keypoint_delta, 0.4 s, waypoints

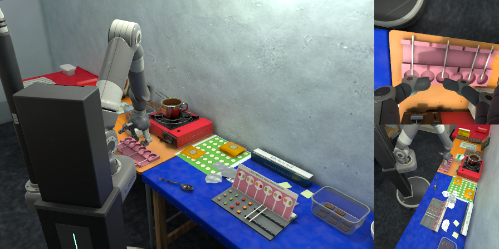R -250 833 1410, -9 99 9, -72 -13 69, 22, tips 0 -23 158, 30 125 157, 0 21 160, -30 121 160. Base. Camera 917, 0 46 89, 100 1 0

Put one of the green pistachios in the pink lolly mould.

R617498416503498500503502487t500500500i500499500m500500500r500504496 B500500500
